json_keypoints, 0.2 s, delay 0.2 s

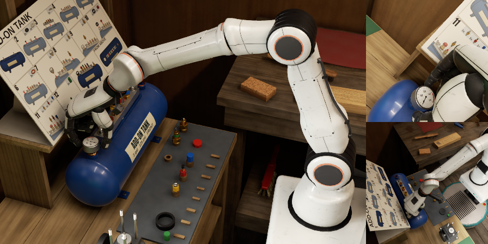R 714 -5 233, -1 -2 -100, 100 8 -1, 34, tips 21 28 176, 21 105 178, 9 62 105, -14 57 94, -30 56 84. Base. Camera 187 1088 1263, 18 -76 -63, -97 -24 1
{"arm": {"points": [715.3, -2.7, 353.0, 687.3, -6.8, 233.2, 741.4, -2.4, 232.7], "thumb": [21.1, 27.9, 176.3], "index": [21.4, 105.0, 177.9], "middle": [9.2, 61.8, 104.7], "ring": [-13.9, 57.0, 93.7], "little": [-30.3, 55.5, 84.2]}, "base": [0.0, 0.0, 0.000]}

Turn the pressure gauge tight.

{"arm": {"points": [715.5, -4.0, 353.9, 690.6, -16.5, 234.0, 739.6, 6.5, 233.7], "thumb": [20.4, 27.3, 176.3], "index": [20.9, 104.6, 177.9], "middle": [9.2, 62.2, 104.7], "ring": [-13.9, 57.1, 94.0], "little": [-29.9, 55.5, 84.2]}, "base": [-0.1, 0.1, 0.000]}
